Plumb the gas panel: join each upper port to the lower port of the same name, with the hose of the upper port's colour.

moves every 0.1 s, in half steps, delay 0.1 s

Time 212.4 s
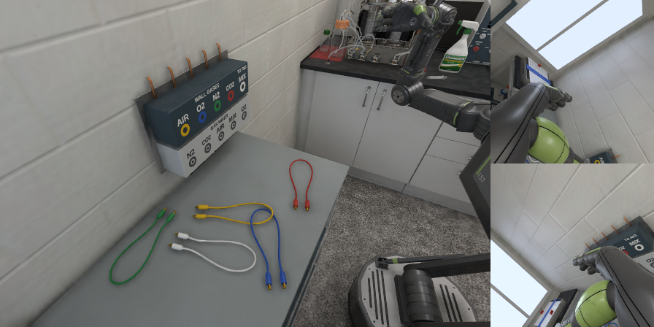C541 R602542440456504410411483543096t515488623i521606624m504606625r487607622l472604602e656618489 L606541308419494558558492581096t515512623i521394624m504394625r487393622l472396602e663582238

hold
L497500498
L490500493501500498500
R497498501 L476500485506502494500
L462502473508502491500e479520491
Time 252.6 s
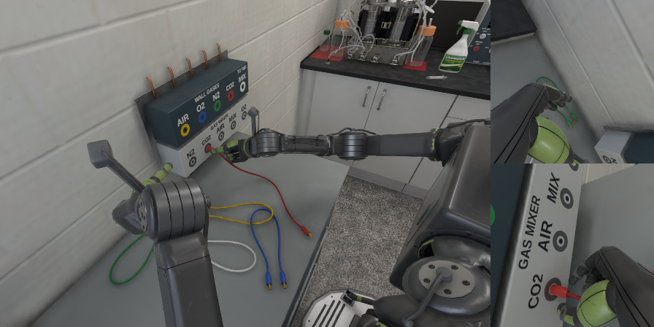C541 R468633421404528507523557579017t515525624i515570625m507544572r490541565l479539562e579624411 L446586335488538592576444532096t515512623i521394624m504394625r487393622l472396602e493600243

R510492499m500500502
R518488502l501500499
R533480500m500500501
R550472496l500500498
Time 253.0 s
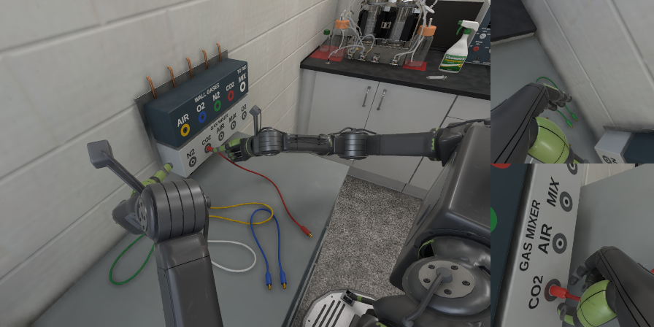C541 R471631421404528507523557579017t515525624i515569625m506543574r491541566l479539561e581624413 L446586335488538592576444532096t515512623i521394624m504394625r487393622l472396602e493600243

R560470491
R561474487e530506524
R550480489e523502520
R533488493e514502511
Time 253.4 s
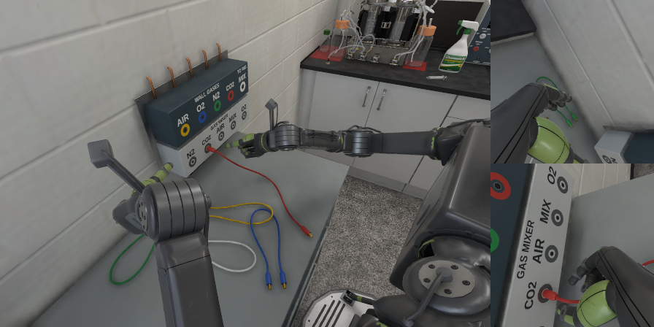C541 R483626419404528507523557579017t515525624i515569625m506543574r491541566l479539560e587626418 L446586335488538592577444532096t515512623i521394624m504394625r487393622l472396602e493600243

R518494495
hold
hold
R505498496501498498500
R508498488502492497500
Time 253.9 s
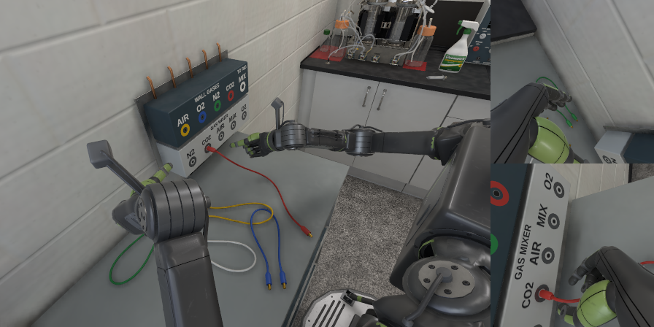C541 R484625418404529507523557579017t515525624i515569625m506543574r491541566l479539560e588627419 L446586335488538592576444532096t515512623i521394624m504394625r487393622l472396602e493600243

R510498478505484496500
R511500469506476494500e511510502
R513500461507470493500e513524491
R515500458508468491500e511532486
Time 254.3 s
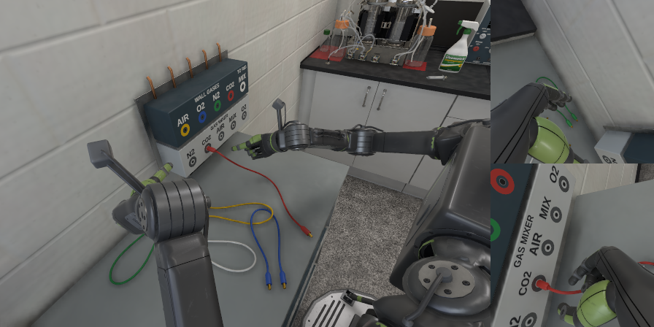C541 R486626412406532495514553583017t515525624i515569625m506543574r491541566l479539560e591629419 L446586335488538592576444532096t515512623i521394624m504394625r487393622l472396602e493600243

R515504455510466492500e513520494
R514506452510464492500
R516504453510464492500
R515506455512464493500
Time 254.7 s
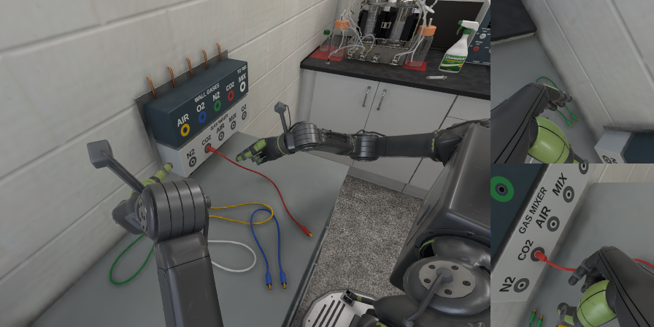C541 R489627401412539474495547588017t515525624i515569625m506543574r491541566l479539560e594632419 L446586335488538592576444532096t515512623i521394624m504394625r487393622l472396602e493600243

R513508454510464495500
R514508452512464496500
R514510452512464496500
R514508452512464496500e507490514
